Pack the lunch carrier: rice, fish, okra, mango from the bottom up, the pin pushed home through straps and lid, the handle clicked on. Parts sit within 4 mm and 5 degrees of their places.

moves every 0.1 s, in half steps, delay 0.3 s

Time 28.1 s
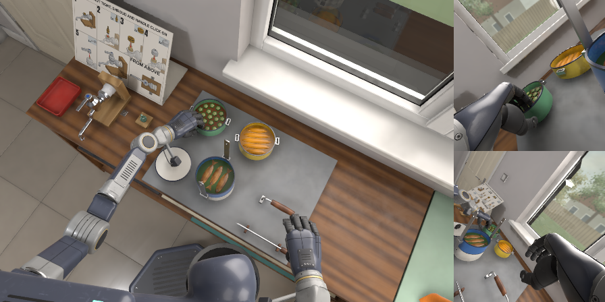C570 R542717271498589546495454589029t515525624i521569625m504569625r488570622l473571609e498739210 L478780370532591528432542440016t515468625i521438626m504437625r488437622l472436609e410730273

L497500497t500495500i500501499m500505500r500499499l501506500
Lt500495500i500500499m500505500
L497500497t500495499m500505500
L497492497t500492497i500507498m500502499r500501500
L497482497t502478490i499515495m500506496r500503499
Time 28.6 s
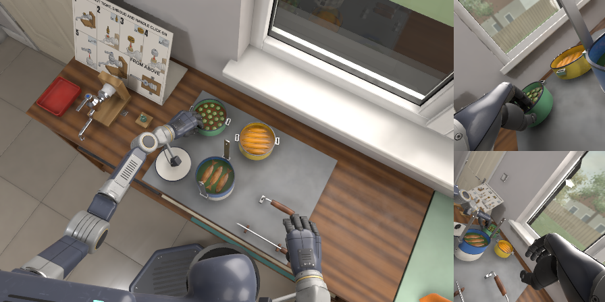C570 R542717271498589546495454589029t515525624i521569625m504569625r488570622l473571609e498739210 L478779370531591528432542440003t515461625i521442626m504444625r487439621l472446610e410730273

L499470498t504466481i498522491m501509494r501505498
L500462500t505464479i498522490m501511494r501506498
L497458499i496523489
L497464499t503464479
L499482498
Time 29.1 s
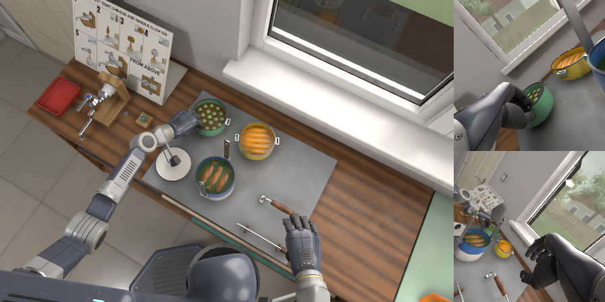C570 R542717272498589546495454589029t515525624i521569625m504569625r488570622l473571609e498739210 L477777370531591528432542439000t516457624i524443626m504445625r487439621l473448610e409731272

L499492498i498524489
L499492498
hold
hold
hold
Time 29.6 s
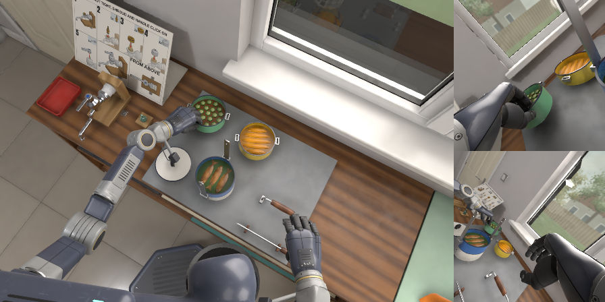C570 R542717271498589546495454589029t515525624i521569625m504569625r488570622l473571609e498739210 L477771370531591527432541439000t517456623i521443626m505446625r488441621l473448610e408731272

L504474486504492499500
L511450474504486499500
L515430462502482499500
L518420457502476499500t502466480
L518412457504474499500
